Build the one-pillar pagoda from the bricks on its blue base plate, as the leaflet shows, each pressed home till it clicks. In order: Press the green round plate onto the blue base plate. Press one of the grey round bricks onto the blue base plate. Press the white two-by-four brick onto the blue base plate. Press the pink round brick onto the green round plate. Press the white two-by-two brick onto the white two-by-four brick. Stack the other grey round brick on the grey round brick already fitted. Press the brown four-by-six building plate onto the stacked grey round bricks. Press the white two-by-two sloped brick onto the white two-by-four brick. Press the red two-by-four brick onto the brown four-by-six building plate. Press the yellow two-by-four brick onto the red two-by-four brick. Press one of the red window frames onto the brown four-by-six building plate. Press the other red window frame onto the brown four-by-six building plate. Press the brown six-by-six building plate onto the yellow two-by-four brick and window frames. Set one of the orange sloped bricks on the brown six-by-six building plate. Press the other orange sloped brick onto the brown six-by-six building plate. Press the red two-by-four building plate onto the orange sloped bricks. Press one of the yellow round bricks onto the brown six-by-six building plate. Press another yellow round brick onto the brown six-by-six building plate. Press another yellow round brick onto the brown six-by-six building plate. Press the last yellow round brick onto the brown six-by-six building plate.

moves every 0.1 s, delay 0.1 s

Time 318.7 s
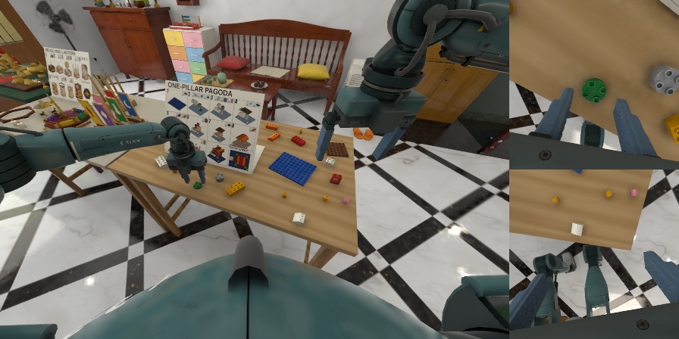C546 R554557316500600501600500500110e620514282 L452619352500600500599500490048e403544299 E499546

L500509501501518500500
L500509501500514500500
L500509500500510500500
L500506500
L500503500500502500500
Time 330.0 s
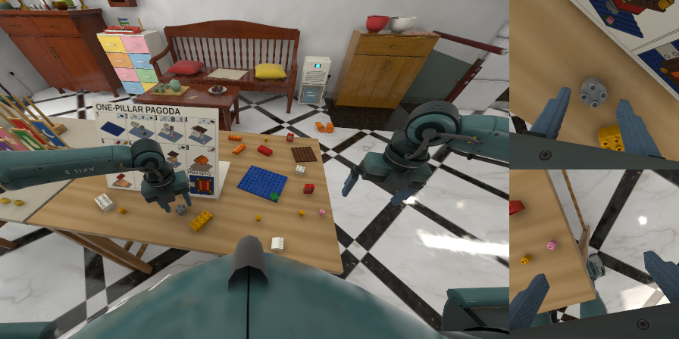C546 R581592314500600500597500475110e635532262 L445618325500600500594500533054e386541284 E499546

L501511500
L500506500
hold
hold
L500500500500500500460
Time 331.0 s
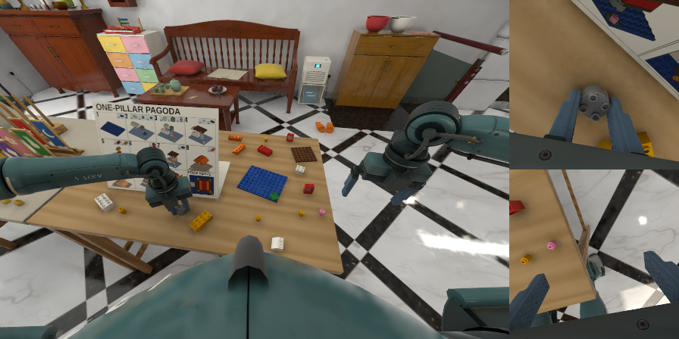C546 R581592314500600500597500475110e635532262 L445624325500600500594500533031e387544285 E499546

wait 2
L504489500500501500500
L510479499500502500500
L524475497500503500500
L538479496500505500500
L547482499500506500500
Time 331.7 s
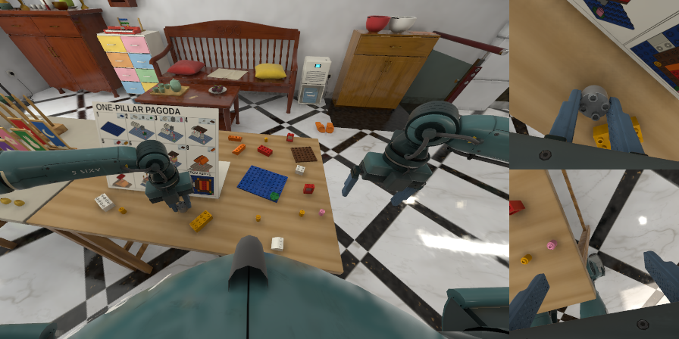C546 R581592314500600500597500475110e635532262 L449617324500600500595500531031e388541287 E499546

L550484501499506500500e532494531
L551486505500505500500e538493532
L551488508500506499500
L551490512500506499500
L550490517500506499500
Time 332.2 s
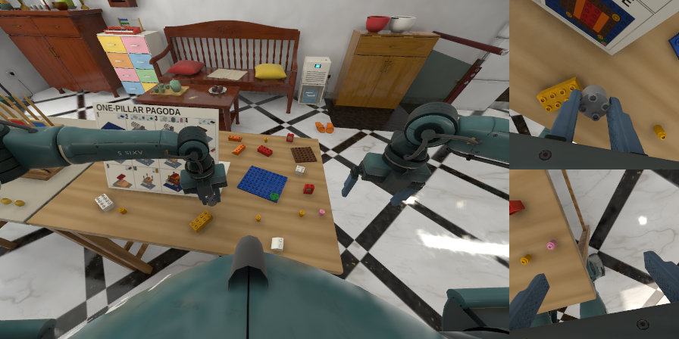C546 R581592314500600500597500475110e635532262 L477609326500600500598500520031e410539304 E499546

L548492521500506500500
L546494524500506500500
L544497528501506500500
L543500532501506499500
L539505535501506499500
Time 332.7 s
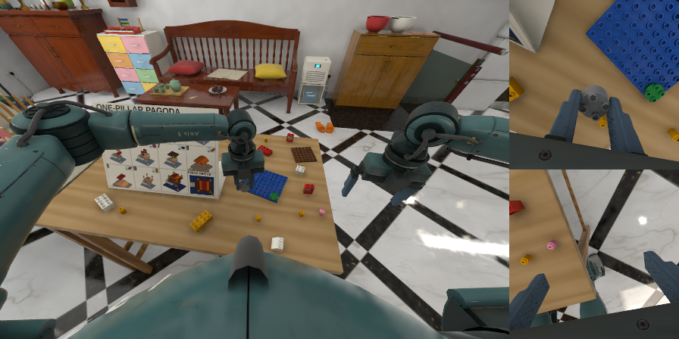C546 R581592314500600500597500475110e635532262 L502605338500600500600501509031e436540313 E499546

L535512535501505499500
L526519530501505500500
L518525523501504500500
L509526515501503500500
L503523508
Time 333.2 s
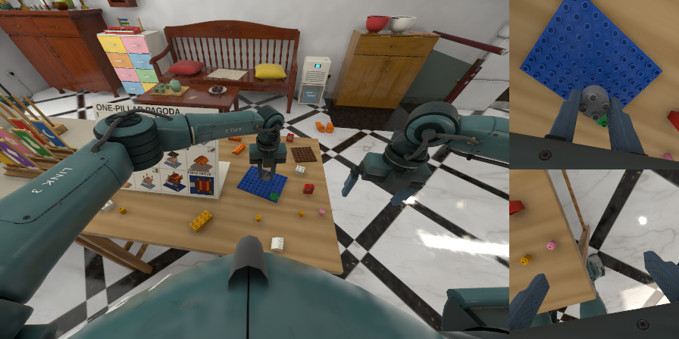C546 R581592314500600500597500475110e635532262 L517614352500600499600500501031e456547312 E499546

L500513504
L500505501
hold
hold
L499504499500501500500
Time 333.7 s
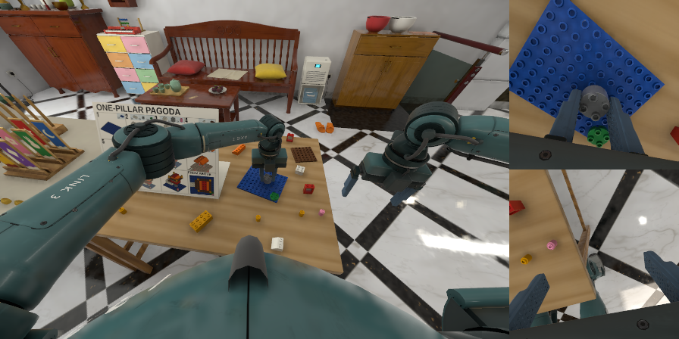C546 R581592314500600500597500475110e635532262 L517619354500600500600500500031e457548312 E499546

L500507498
L500507499
L500505501
L499504501
L499504501
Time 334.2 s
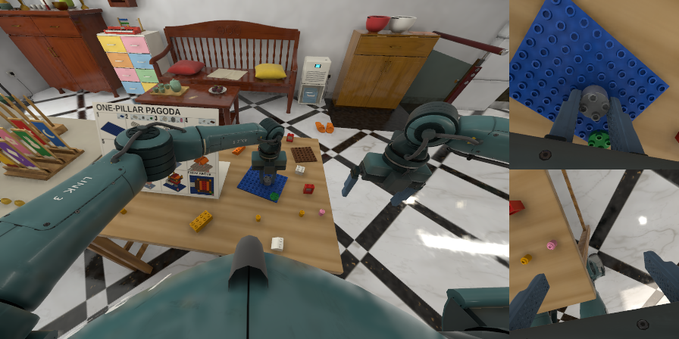C546 R581592314500600500597500475110e635532262 L517621353500600500600500499031e457550312 E499546

L500505500
L500508500
L500512500
L500513500
L500512500
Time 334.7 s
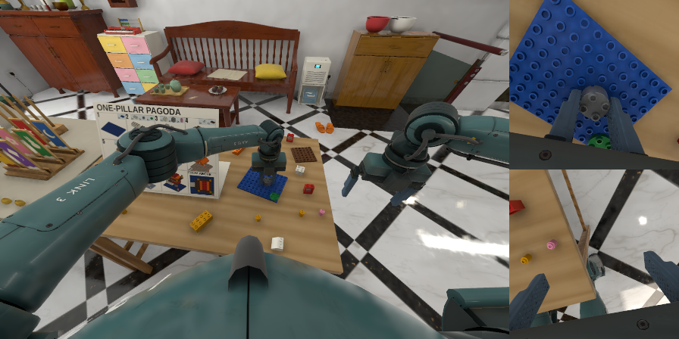C546 R581592315500600501597500475110e635533263 L517623354500600500600500499031e458551312 E499546

L500512500499500500500
L500509500
L500505500
L500501500
L500499500
